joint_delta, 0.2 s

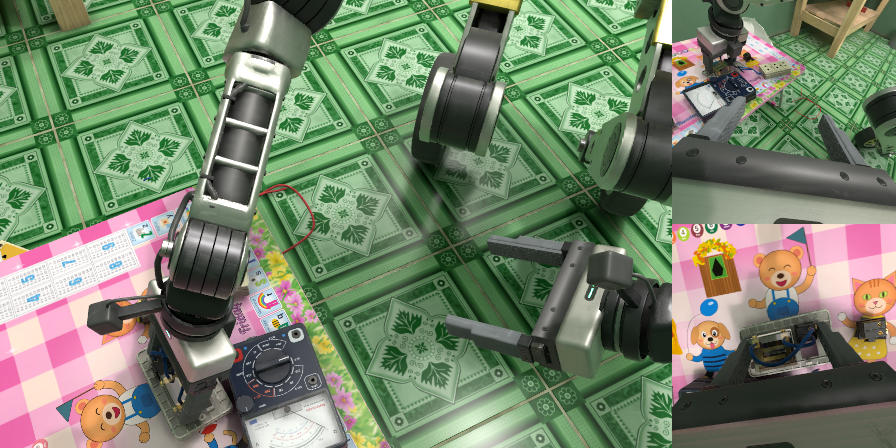R joints 53 19 -50 33 32 -59 54, 617 -331 321, 29 -23 -93, -63 -78 0, 79. L joints 59 23 -81 66 134 -54 89, 471 -43 465, -16 -89 -42, -98 18 -2, 92. Torso joints 22. Camera 802 -75 1022, -52 -18 -83, -34 94 0

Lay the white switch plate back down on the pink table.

R498502500504500500501516
